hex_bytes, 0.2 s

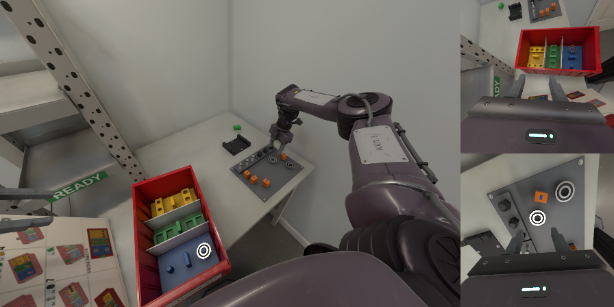R 232 547 578, -7 100 -4, 45 0 -90, 57. L -387 309 147, 46 77 45, 46 23 -86, 50. Base. Head -24 45. Camera 645, 0 71 70, 100 0 0

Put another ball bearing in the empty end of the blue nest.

83C80C9447FF80081C7B18008008008008008008C2800800800800800
